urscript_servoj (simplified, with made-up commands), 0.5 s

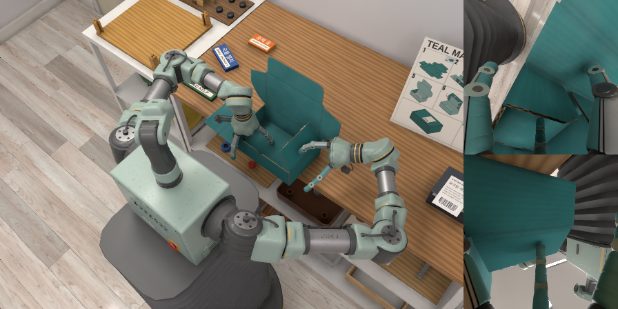R joints 67 50 -73 91 -58 93 6, 417 -122 110, -43 86 -26, -83 -26 50, 137, tips 0 -111 127, 97 56 127, -5 4 146. L joints 81 31 -85 124 -137 116 114, 394 96 13, 5 -1 -100, 50 86 2, 142, tips 0 83 146, 71 -41 147, -69 -41 147. Torso joints 313. Base. Camera -248 -616 1346, 35 45 -83, 67 -74 -12
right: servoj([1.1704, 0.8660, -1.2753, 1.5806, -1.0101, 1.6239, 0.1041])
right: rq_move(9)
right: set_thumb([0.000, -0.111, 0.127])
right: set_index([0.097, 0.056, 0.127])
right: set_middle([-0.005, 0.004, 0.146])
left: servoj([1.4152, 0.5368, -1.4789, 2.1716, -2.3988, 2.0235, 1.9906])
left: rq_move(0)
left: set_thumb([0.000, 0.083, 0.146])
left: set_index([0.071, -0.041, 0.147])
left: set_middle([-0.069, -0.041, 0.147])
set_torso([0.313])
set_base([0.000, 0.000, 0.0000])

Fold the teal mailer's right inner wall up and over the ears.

right: servoj([1.1613, 0.9628, -1.2838, 1.8953, -1.1060, 1.1341, 0.5277])
right: rq_move(2)
right: set_thumb([0.000, -0.109, 0.128])
right: set_middle([-0.014, 0.005, 0.149])
left: servoj([1.3958, 0.5326, -1.4894, 2.1317, -2.3818, 2.0161, 1.9686])
left: rq_move(16)
left: set_thumb([0.000, 0.077, 0.149])
left: set_index([0.070, -0.041, 0.147])
left: set_middle([-0.068, -0.034, 0.148])
set_base([0.000, 0.000, 0.0006])
